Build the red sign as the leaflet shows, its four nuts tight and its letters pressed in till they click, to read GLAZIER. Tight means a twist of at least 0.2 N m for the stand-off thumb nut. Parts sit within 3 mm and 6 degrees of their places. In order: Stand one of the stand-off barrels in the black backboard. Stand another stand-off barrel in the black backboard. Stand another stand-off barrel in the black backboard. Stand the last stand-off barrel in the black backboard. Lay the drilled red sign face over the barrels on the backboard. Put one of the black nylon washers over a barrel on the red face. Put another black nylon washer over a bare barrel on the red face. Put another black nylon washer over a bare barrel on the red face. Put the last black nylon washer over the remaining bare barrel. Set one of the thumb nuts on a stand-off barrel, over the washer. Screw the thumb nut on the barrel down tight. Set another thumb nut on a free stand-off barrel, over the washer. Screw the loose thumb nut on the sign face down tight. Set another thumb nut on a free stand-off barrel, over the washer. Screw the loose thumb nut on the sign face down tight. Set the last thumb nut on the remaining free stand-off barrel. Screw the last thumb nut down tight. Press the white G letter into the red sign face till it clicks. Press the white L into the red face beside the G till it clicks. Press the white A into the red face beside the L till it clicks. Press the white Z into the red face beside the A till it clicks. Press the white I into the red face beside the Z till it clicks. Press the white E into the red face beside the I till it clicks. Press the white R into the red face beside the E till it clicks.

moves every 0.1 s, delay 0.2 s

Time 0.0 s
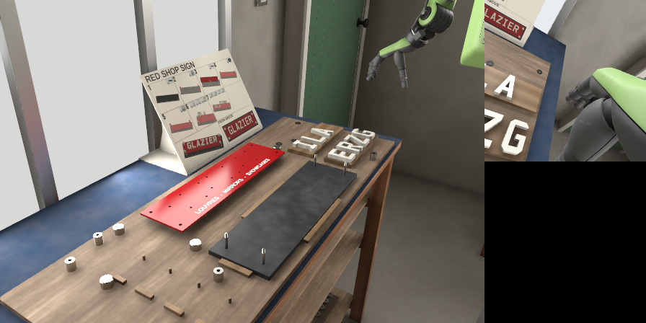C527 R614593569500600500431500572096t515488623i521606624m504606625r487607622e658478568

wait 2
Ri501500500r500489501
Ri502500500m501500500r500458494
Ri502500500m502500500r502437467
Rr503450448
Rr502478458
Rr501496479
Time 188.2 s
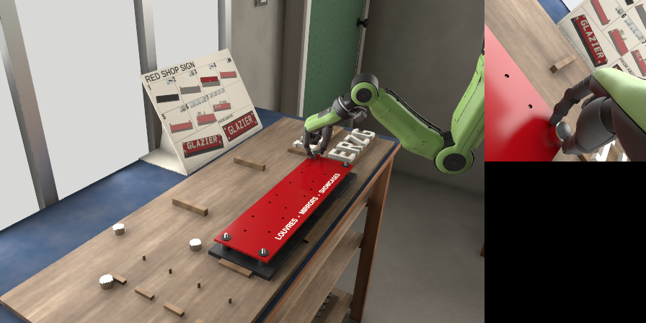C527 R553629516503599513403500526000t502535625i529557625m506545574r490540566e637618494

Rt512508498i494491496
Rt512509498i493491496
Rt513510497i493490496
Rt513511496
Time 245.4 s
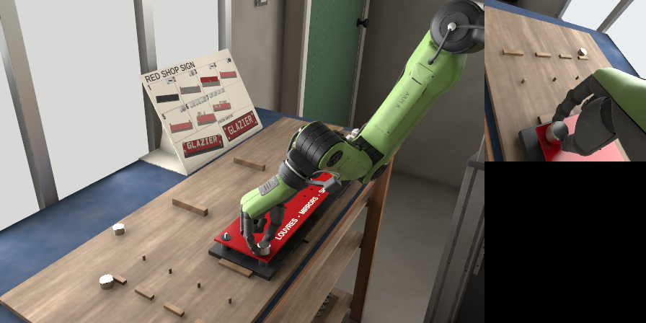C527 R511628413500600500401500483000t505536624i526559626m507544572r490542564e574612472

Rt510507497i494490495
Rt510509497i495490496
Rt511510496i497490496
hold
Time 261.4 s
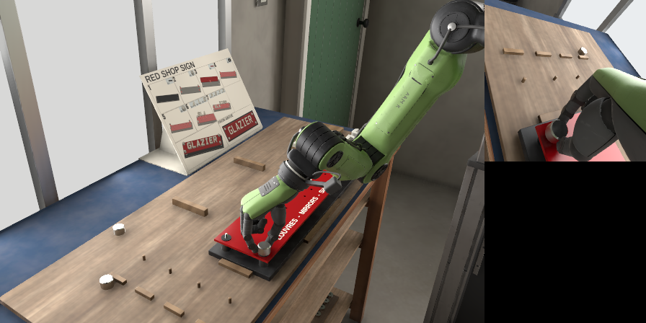C527 R511629413500600500401500483005t510533624i519560625m507544572r490542564e574612472

Rt504495500i498506500
Rt503494500i499507500
Rt500496500i502505500
Rt493499500i507501500
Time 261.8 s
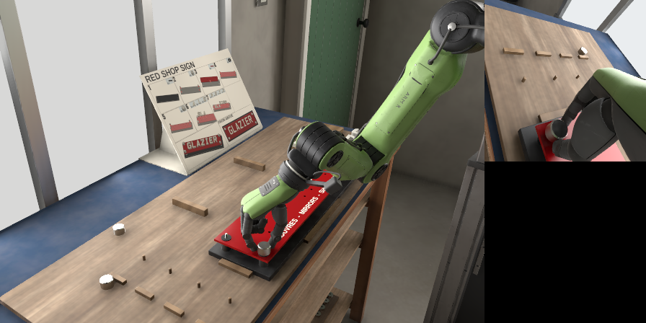C527 R511629413500600500401500483013t514527624i515565625m507544572r490542564e574612472

Rt487503500i512497500
Rt486507500i512494500
Rt492508500i508493500
Rt501510500i500491499
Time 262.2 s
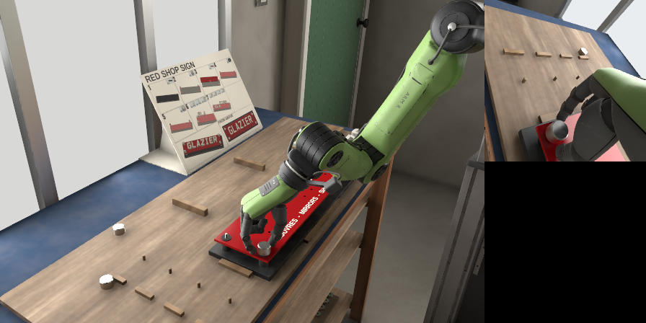C527 R511629413500600500401500483011t502528624i527564625m507544572r490542564e574612472

Rt508512499i495488498
Rt510512498i493487496
Rt509505499i494490497
Rt509504499
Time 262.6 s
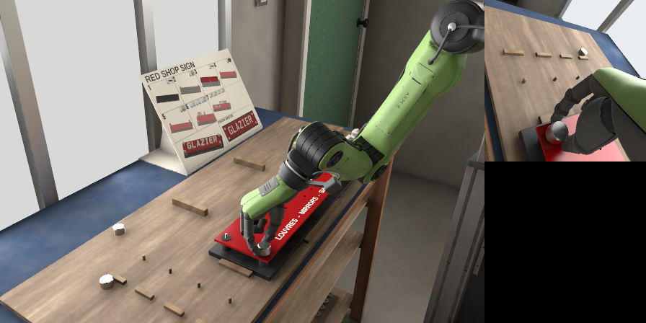C527 R511629413500600500401500483000t504538624i529558626m507544572r490542564e574612472

Rt509504499i494491496
Rt509506498
Rt510506498i494491496
Rt510508497i495491496
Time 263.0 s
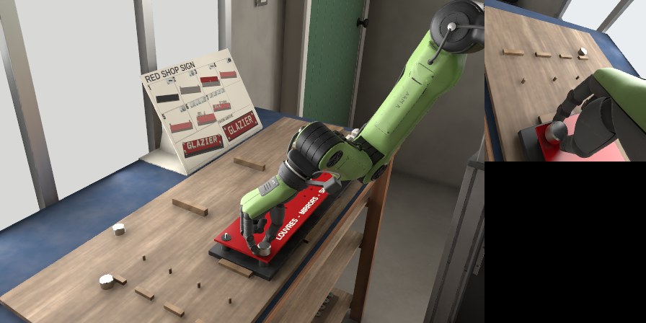C527 R511629413500600500401500483002t507535624i524559626m507544572r490542564e574612472

Rt510509497i495490496
Rt510510496i497490496
hold
Rt504496500i498504500
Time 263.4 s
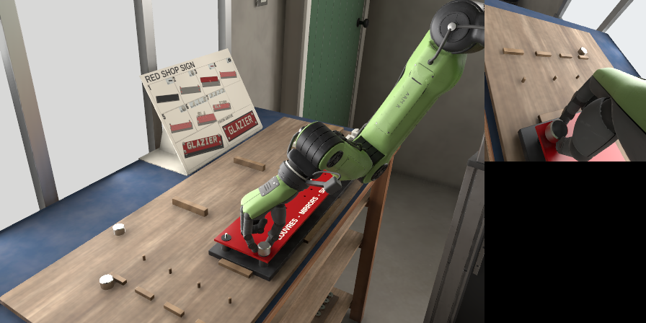C527 R511629413500600500401500483005t510533624i518560625m507544572r490542564e574612472

Rt503494501i499508501
Rt502494501
Rt496497500i505504500
Rt489501500i510499500
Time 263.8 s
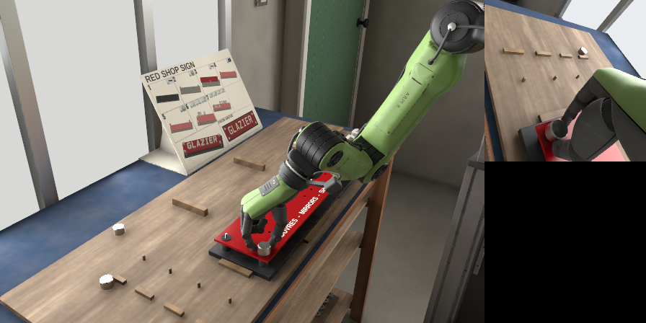C527 R511629413500600500401500483014t514527624i516566626m507544572r490542564e574612472

Rt486506500i513495500
Rt490508500i510493500
Rt497509499i503492499
Rt506511499i497489498
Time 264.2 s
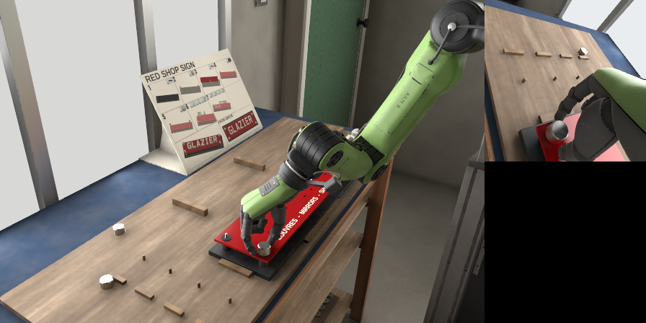C527 R511629413500600500401500483011t502529625i528564626m507544572r490542564e574612472

Rt509512498i493487496
Rt510506500i494490497
Rt509504500
Rt509504499i495491496
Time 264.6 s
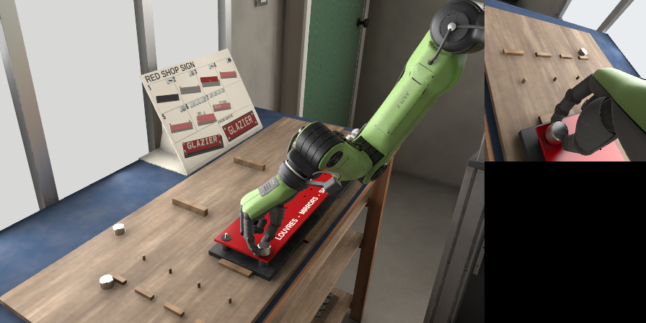C527 R511629413500600500401500483000t504539624i528558625m507544572r490542564e574612472

Rt509505498i494491496
Rt510506498
Rt510507497i495490496
Rt510508497i495490496
